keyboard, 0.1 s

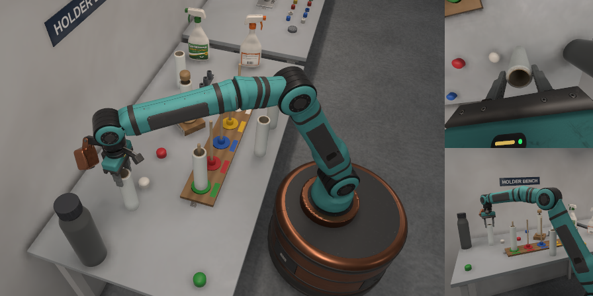R -310 971 750, 0 100 1, -26 1 -97, 52. Base. Camera 1145, 1 74 67, 100 -1 0

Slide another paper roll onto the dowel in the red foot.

> f1
